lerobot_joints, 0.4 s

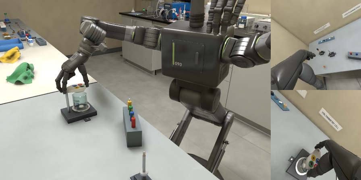R joints 115 59 -99 116 -115 83 -106, 508 -273 130, 1 -3 -100, 96 -27 2, 84, tips 14 -2 125, 23 93 127, 6 100 125, -10 43 56, -22 41 51. L joints 141 49 -80 97 98 -106 49, 417 237 408, 0 0 -100, -100 0 0, 96, tips 15 12 123, 21 -106 124, 4 -106 125, -13 -107 122, -28 -104 102. Torso joints 224. Base. Camera 1008 434 504, -71 -57 -42, -62 78 -1
{"right_j1.pos": 115.4, "right_j2.pos": 58.9, "right_j3.pos": -99.1, "right_j4.pos": 116.0, "right_j5.pos": -114.7, "right_j6.pos": 82.5, "right_j7.pos": -106.4, "right_grip.pos": 88, "right_thumb_x.pos": 14.1, "right_thumb_y.pos": -2.5, "right_thumb_z.pos": 125.1, "right_index_x.pos": 22.8, "right_index_y.pos": 93.4, "right_index_z.pos": 127.1, "right_middle_x.pos": 6.1, "right_middle_y.pos": 100.0, "right_middle_z.pos": 125.1, "right_ring_x.pos": -9.7, "right_ring_y.pos": 42.6, "right_ring_z.pos": 55.5, "right_little_x.pos": -22.1, "right_little_y.pos": 41.5, "right_little_z.pos": 50.8, "left_j1.pos": 141.4, "left_j2.pos": 49.4, "left_j3.pos": -79.7, "left_j4.pos": 97.2, "left_j5.pos": 97.7, "left_j6.pos": -105.8, "left_j7.pos": 49.4, "left_grip.pos": 100, "left_thumb_x.pos": 15.1, "left_thumb_y.pos": 12.0, "left_thumb_z.pos": 123.1, "left_index_x.pos": 21.1, "left_index_y.pos": -105.6, "left_index_z.pos": 124.2, "left_middle_x.pos": 4.0, "left_middle_y.pos": -106.2, "left_middle_z.pos": 125.3, "left_ring_x.pos": -12.5, "left_ring_y.pos": -106.9, "left_ring_z.pos": 121.5, "left_little_x.pos": -28.1, "left_little_y.pos": -104.4, "left_little_z.pos": 102.2, "t1.pos": 223.9, "forward.pos": 0.0, "left.pos": 0.0, "turn_left.pos": 0.0}

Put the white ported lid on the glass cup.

{"right_j1.pos": 114.1, "right_j2.pos": 59.1, "right_j3.pos": -99.6, "right_j4.pos": 116.4, "right_j5.pos": -116.1, "right_j6.pos": 81.6, "right_j7.pos": -105.7, "right_grip.pos": 72, "right_thumb_x.pos": 15.1, "right_thumb_y.pos": 13.6, "right_thumb_z.pos": 127.1, "right_index_x.pos": 21.8, "right_index_y.pos": 91.5, "right_index_z.pos": 127.3, "right_middle_x.pos": 7.1, "right_middle_y.pos": 85.1, "right_middle_z.pos": 126.1, "right_ring_x.pos": -9.9, "right_ring_y.pos": 42.0, "right_ring_z.pos": 56.0, "right_little_x.pos": -21.4, "right_little_y.pos": 40.6, "right_little_z.pos": 51.5, "left_j1.pos": 141.4, "left_j2.pos": 49.4, "left_j3.pos": -79.7, "left_j4.pos": 97.2, "left_j5.pos": 97.7, "left_j6.pos": -105.8, "left_j7.pos": 49.4, "left_grip.pos": 100, "left_thumb_x.pos": 15.1, "left_thumb_y.pos": 12.0, "left_thumb_z.pos": 123.1, "left_index_x.pos": 21.1, "left_index_y.pos": -105.6, "left_index_z.pos": 124.2, "left_middle_x.pos": 4.0, "left_middle_y.pos": -106.2, "left_middle_z.pos": 125.3, "left_ring_x.pos": -12.5, "left_ring_y.pos": -106.9, "left_ring_z.pos": 121.5, "left_little_x.pos": -28.1, "left_little_y.pos": -104.4, "left_little_z.pos": 102.2, "t1.pos": 223.9, "forward.pos": 0.0, "left.pos": 0.1, "turn_left.pos": 0.0}
